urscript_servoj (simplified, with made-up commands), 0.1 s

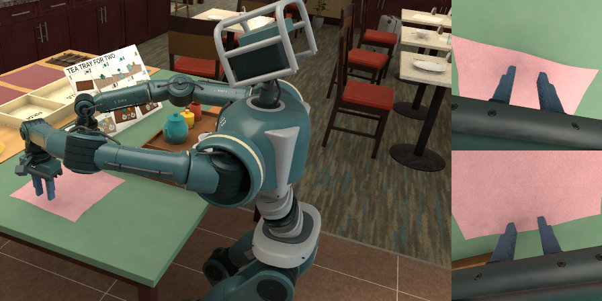R joints 95 -14 -124 28 -56 79 129, 593 29 41, 0 0 -100, 100 -3 0, 33. L joints 100 27 -118 61 -70 75 -63, 597 232 41, 0 -1 -100, 100 -3 0, 34. Torso joints 326. Base. Camera -221 1007 810, 29 -82 -49, -93 -37 8
right: servoj([1.6618, -0.2466, -2.1659, 0.4925, -0.9807, 1.3734, 2.2527])
right: rq_move(178)
left: servoj([1.7461, 0.4775, -2.0535, 1.0573, -1.2237, 1.3027, -1.1053])
left: rq_move(177)
set_torso([0.326])
set_base([0.000, 0.000, 0.0000])

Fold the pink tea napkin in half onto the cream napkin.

right: servoj([1.6168, -0.2552, -2.1759, 0.4641, -0.9942, 1.3481, 2.2409])
left: servoj([1.7113, 0.4761, -2.0579, 1.0568, -1.2383, 1.2660, -1.1003])
set_base([0.000, 0.000, -0.0004])
